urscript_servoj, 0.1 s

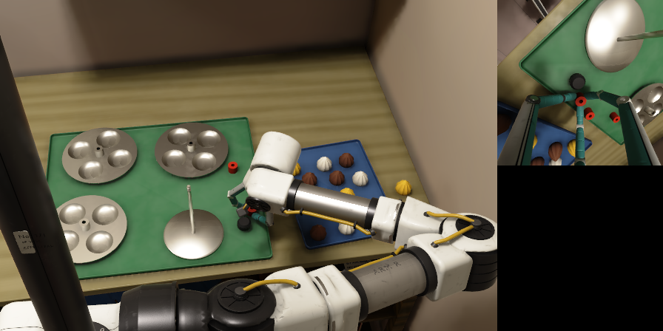R joints 75 75 -86 138 62 -70 44, 501 -263 28, 30 12 -95, 88 35 32, 18, tips 0 -15 198, 13 8 199, -14 8 199. Torso joints 292. Base. Camera -328 -182 1164, 64 -6 -76, -8 -100 1
servoj([1.3037, 1.3132, -1.4973, 2.4075, 1.0782, -1.2235, 0.7752])
rq_move(229)
set_thumb([0.000, -0.015, 0.198])
set_index([0.013, 0.008, 0.199])
set_middle([-0.014, 0.008, 0.199])
set_torso([0.292])
set_base([0.000, 0.000, 0.0000])

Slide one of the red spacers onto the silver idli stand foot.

servoj([1.3842, 1.3073, -1.4358, 2.4151, 1.2419, -1.2714, 0.5936])
rq_move(250)
set_thumb([0.000, -0.002, 0.194])
set_index([-0.005, -0.002, 0.192])
set_middle([0.003, -0.002, 0.192])
